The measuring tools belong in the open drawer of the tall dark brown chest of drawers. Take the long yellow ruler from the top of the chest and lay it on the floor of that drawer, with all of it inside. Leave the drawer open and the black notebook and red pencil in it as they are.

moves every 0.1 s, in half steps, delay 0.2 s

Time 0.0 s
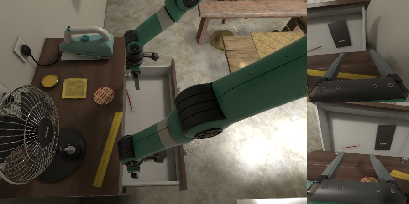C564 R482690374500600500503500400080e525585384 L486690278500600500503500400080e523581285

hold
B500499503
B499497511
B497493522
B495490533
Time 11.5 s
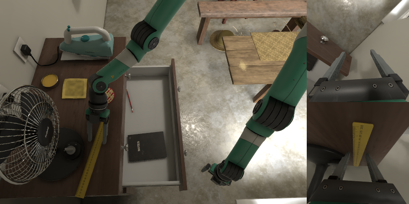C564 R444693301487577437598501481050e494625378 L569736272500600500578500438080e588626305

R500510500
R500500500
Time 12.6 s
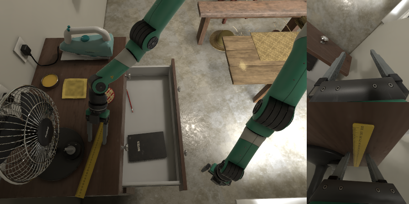C564 R444694301487577437598501481040e493623378 L569736272500600500578500438080e588626305

R500500500500500500490
R500500500500500500490
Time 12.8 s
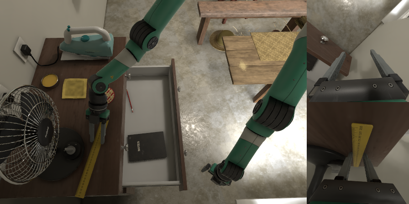C564 R444694301488577437598501481033e493623378 L569736272500600500578500438080e588626305

hold
R500500500
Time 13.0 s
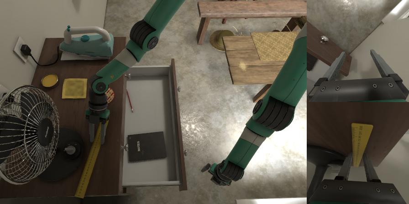C564 R444694301487577437598501481033e493624378 L569736272500600500578500438080e588626305

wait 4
R502486503
R508472512
R519460530
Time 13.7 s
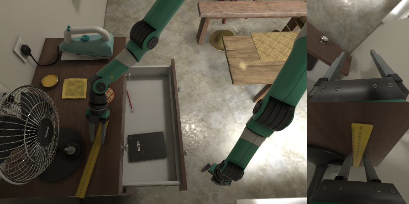C564 R444694301487577437598501481033e493624378 L569736272500600500578500438080e588626305

R535454551
R553458580
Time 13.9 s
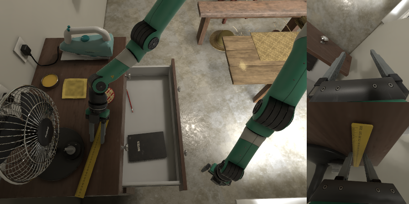C564 R444692301487577437598501481033e494626379 L569736272500600500578500438080e588626305

R570464602
R581474619499504498500
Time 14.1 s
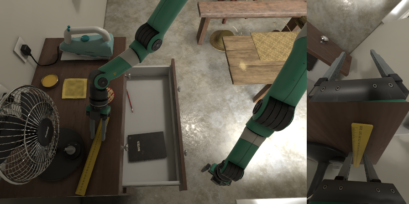C564 R446689304487577437598501481033e498631383 L569736272500600500578500438080e588626305

R585482626499506498500
R586490628499510498500
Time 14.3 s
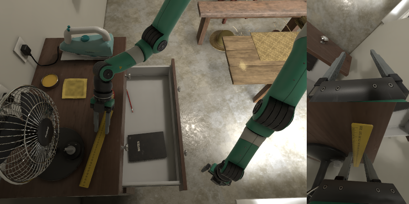C564 R450685311487577437598501481033e504639389 L569736272500600500578500438080e588626305

R586496628499510498500
R586498628501512497500
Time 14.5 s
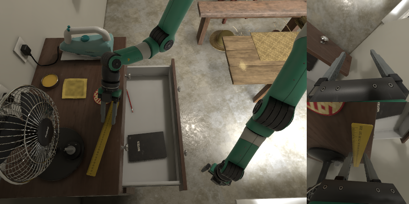C564 R456684321486577437598501479033e511645397 L569736272500600500578500438080e588626305

R585500629502512499500
R585500629502512499500
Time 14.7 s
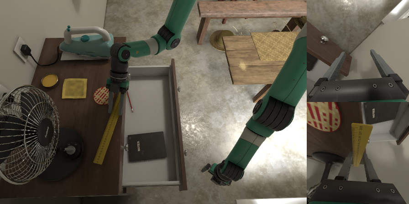C564 R463683331484576437597501476033e519649404 L569736272500600500578500438080e588626305

R585502626500512500500
R585504626500512500500
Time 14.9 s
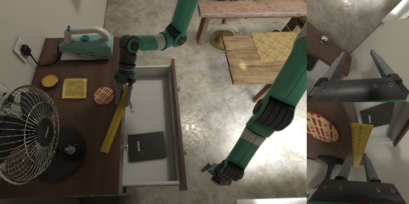C564 R469683341482577438596500473033e528652411 L569736272500600500578500438080e588626305

R583508627500512500500
R583520627499512498500
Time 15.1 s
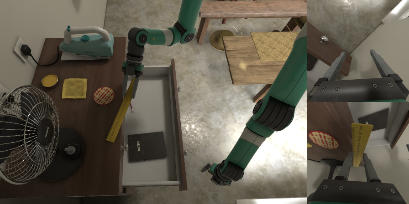C564 R475683351480577439595500470033e537653417 L569736272500600500578500438080e588626305

R581534624499512498500
R578556614500512500500
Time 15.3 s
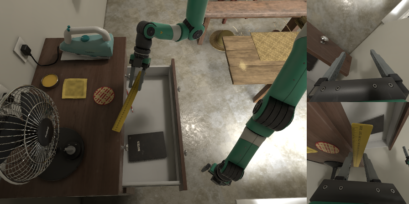C564 R482683361478577440594500467033e548652422 L569736272500600500578500438080e588626305

R570576602500512500500
R559600586500512500500
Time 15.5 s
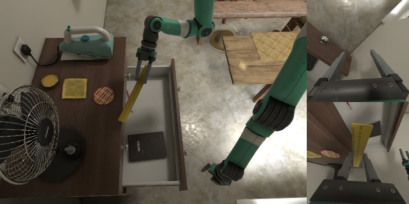C564 R488685372477577440593500464033e559650422 L569736272500600500578500438080e588626305

R550620570500512500500
R537636550500514500500
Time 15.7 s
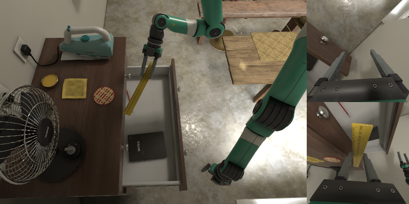C564 R493690380475576441592500461033e568646417 L569736272500600500578500438080e588626305

R525644536502512499500
R516650521502510499500
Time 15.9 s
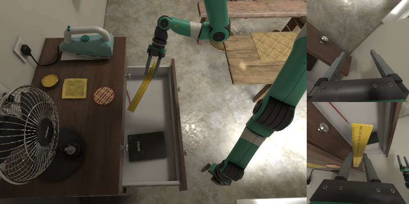C564 R497699386473576441591500458033e571644408 L569736272500600500578500438080e588626305

R508652512
R504650507
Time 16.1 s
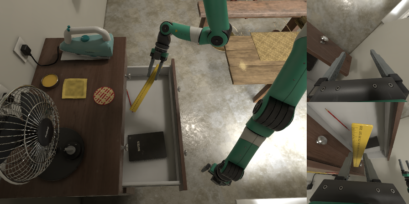C564 R499710390471576442589499455033e569644403 L569736272500600500578500438080e588626305

R504646502
R504632502
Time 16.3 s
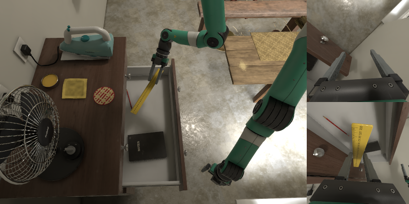C564 R500724391470576442588499453033e563647404 L569736272500600500578500438080e588626305

R506614501
R504588502
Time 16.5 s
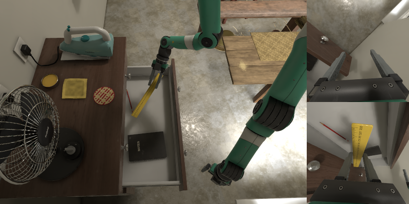C564 R500733391469576442588500453033e560648405 L569736272500600500578500438080e588626305

R504564502
R503540501
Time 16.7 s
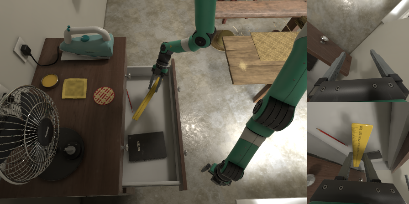C564 R500743391469576443588500453033e554650408 L569736272500600500578500438080e588626305

hold
hold
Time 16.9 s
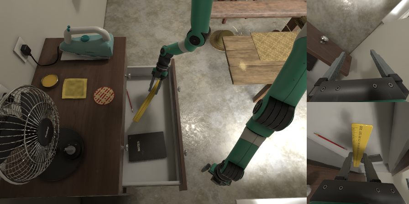C564 R500749391469576443588500453033e549652411 L569736272500600500578500438080e588626305

hold
hold
